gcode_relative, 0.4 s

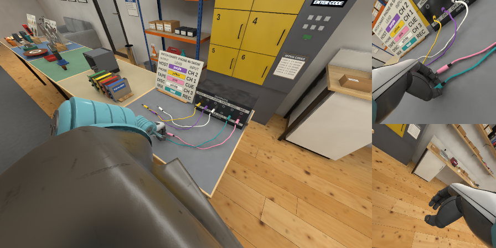R 428 -403 1123, 0 0 -100, 100 0 0, 24, tips 15 27 124, 23 66 125, 7 67 125. L 211 481 876, -4 -3 -100, -74 -67 5, 9, tips 15 -34 124, 24 -57 126, 6 -58 125. Base. Head 55 48. Camera 87 64 1449, 39 54 -75, 82 -58 0

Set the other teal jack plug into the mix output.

T1 G91 G1 X0.0 Y0.0 Z0.0 A0.0 B0.0 C0.0 S24.7
T2 G91 G1 X0.7 Y-0.7 Z18.9 A0.0 B0.0 C-0.5 S0.0
T2 M100 (thumb) 1.1 -7.4 -3.1
T2 M100 (index) -1.1 5.1 -1.4
T2 M100 (middle) -0.6 4.4 -1.0
